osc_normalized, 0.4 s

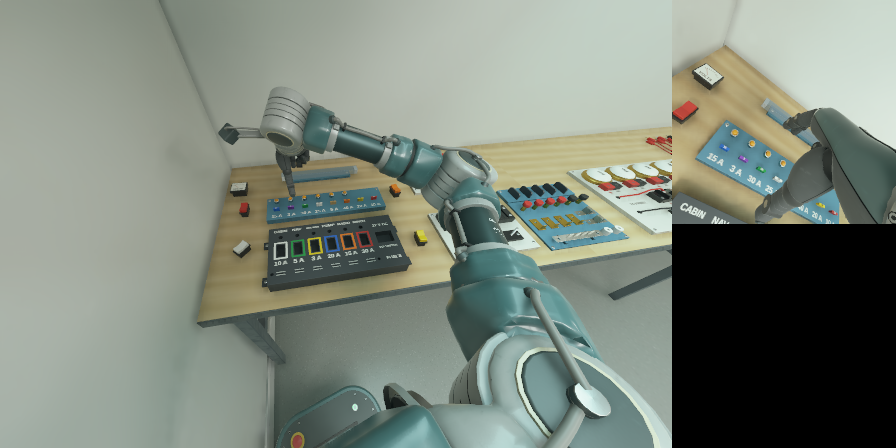R 604 -124 154, 1 0 -100, 97 -25 1, 96, tips 15 -12 123, 24 105 124, 6 106 125, -10 40 66, -21 39 59. Base. Camera 125 -35 513, 60 -27 -75, -41 -91 0

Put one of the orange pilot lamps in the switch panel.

[0.158, 0.101, -0.163, 0.000, 0.000, 0.000, -0.59, 0.001, 0.089, 0.007, 0.003, -0.111, 0.009, 0.001, -0.090, 0.000, 0.000, 0.000, 0.000, 0.000, 0.000, 0.000, 0.000, 0.000, 0.000]
